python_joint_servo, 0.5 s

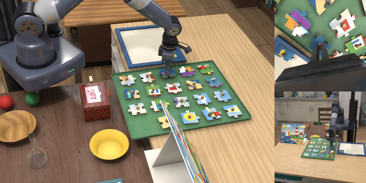R joints -57 65 65 0 50 -159, 362 469 39, 0 0 -100, 59 -81 0, 11. Torso joints 584. Base. Camera 1191 -486 1011, -55 51 -66, 66 75 3
arm.servo_j([-0.997, 1.128, 1.138, 0.003, 0.869, -2.775])
arm.gripper.move(0.011)
torso.move(0.584)
base.move(0.000, 0.000, 0.000)

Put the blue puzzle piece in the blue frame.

arm.servo_j([-1.067, 1.080, 1.086, 0.006, 0.975, -2.374])
arm.gripper.move(0.000)
